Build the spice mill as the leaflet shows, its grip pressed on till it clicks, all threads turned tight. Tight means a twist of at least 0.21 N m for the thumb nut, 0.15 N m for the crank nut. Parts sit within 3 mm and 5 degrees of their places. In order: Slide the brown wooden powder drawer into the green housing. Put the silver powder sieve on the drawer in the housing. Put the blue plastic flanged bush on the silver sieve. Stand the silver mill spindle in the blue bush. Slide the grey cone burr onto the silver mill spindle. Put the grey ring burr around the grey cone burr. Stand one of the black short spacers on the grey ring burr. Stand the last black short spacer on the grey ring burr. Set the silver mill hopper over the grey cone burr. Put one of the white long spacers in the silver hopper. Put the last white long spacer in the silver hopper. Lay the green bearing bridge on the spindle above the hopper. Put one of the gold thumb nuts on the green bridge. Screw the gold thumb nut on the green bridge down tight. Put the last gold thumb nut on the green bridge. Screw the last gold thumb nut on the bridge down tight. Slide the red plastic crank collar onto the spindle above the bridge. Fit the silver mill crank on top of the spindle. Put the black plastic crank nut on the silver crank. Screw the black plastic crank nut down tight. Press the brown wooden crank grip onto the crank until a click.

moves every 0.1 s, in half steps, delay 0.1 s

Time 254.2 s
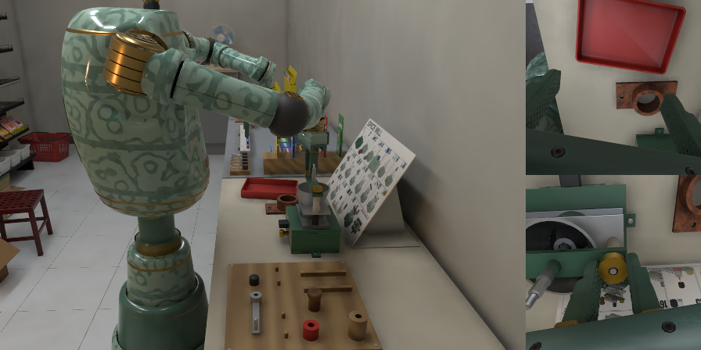C520 R536611552500600500487500599025e514553482 L502603620500600501598500478098e452536670

R500500498500604500500
R500500498500604500500e502490500
R500500498500604500500
R500500498500582500500
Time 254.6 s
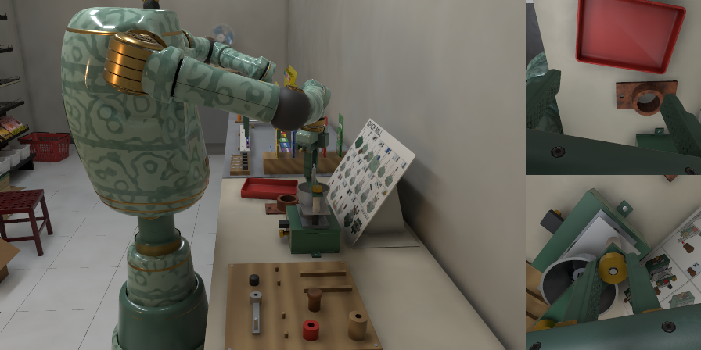C520 R536611552500600500569500573025e515549482 L502603620500600501598500478098e452536670

R500500498500540500500
hold
hold
R500500498500500500511
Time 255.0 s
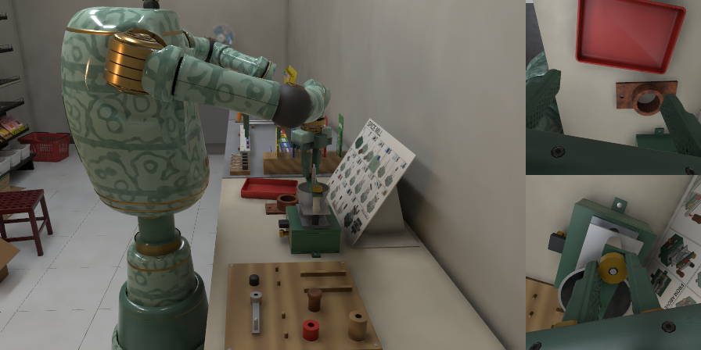C520 R536611552500600500580500560025e515548482 L502603620500600501598500478098e452536670

hold
hold
hold
R498498500500492500500
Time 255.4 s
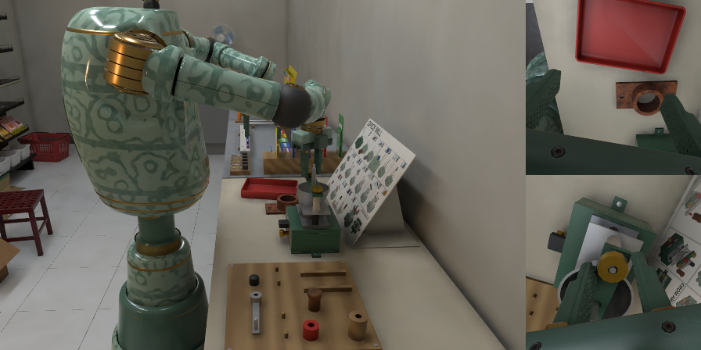C520 R536611551500600500580500559036e515548482 L502603620500600501598500478098e452536670

R498498500500456500500
R498498500500416500500
R498500500500398500500
R500500500500398500500
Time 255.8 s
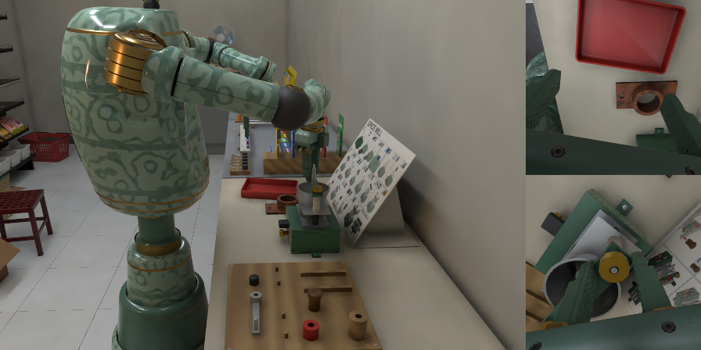C520 R536611551500600500540500592036e515550482 L502603620500600501598500478098e452536670

R500500500500396500500
R500500500500396500500
R500500500498396500500e492522504
R498498500498396500500
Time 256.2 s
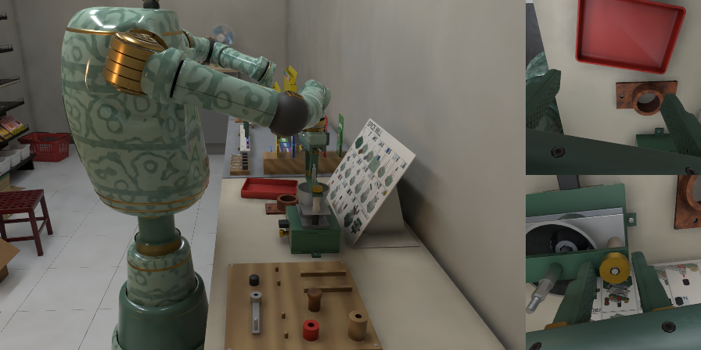C520 R536611551500600500464500593036e514554482 L502603620500600501598500478098e452536670

R498500500500396500500
R500500500500396500500
R500500498500396500500
R500498500500396500500
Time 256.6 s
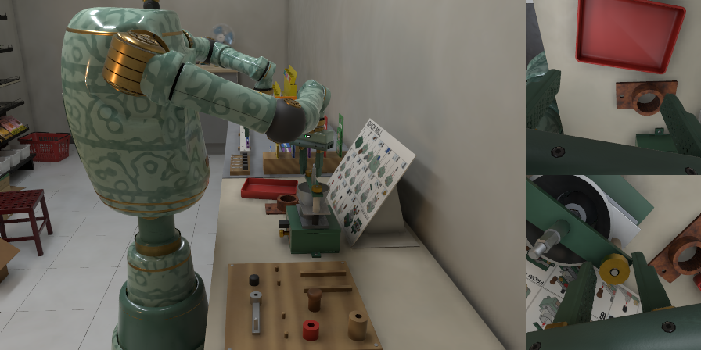C520 R536611551500600500413500549036e513556482 L502603620500600501598500478098e452536670

R498498500500396500500
R498500500500396500500
R500500500500396500500
R500498500500396500500
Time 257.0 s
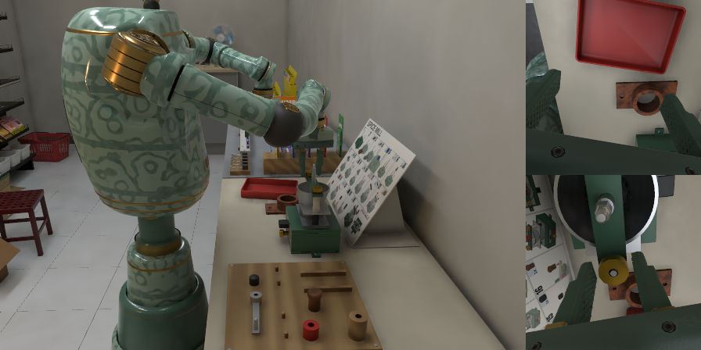C520 R536611551500600500407500464036e511559483 L502603620500600501598500478098e452536670

R500500500500396500500
R498500500500396500500
R498498500500396500500
R498498500500396500500
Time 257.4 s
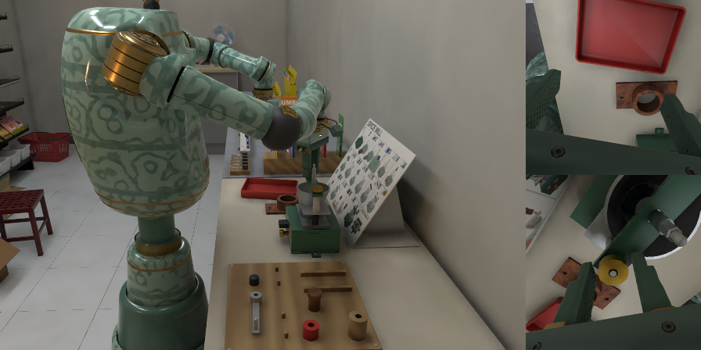C520 R536611551500600500451500413036e511560483 L502603620500600501598500478098e452536670

R500500500500396500500
R500500500500396500500e490516504
R500500500500396500500
R500500498500404500500
